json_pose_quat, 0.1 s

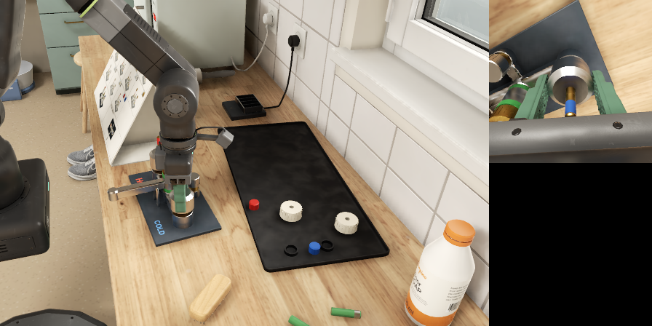R 441 -180 76, 0 0 -100, -29 -96 0, 49. Base. Camera 299 -918 670, 29 78 -56, 95 -32 4
{"arm": {"position": [0.441, -0.180, 0.076], "rotation": [0.001, -0.989, 0.146, -0.001], "gripper": 0.049}, "base": [0.000, 0.000, 0.000]}

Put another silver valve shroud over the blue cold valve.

{"arm": {"position": [0.441, -0.181, 0.076], "gripper": 0.063}}
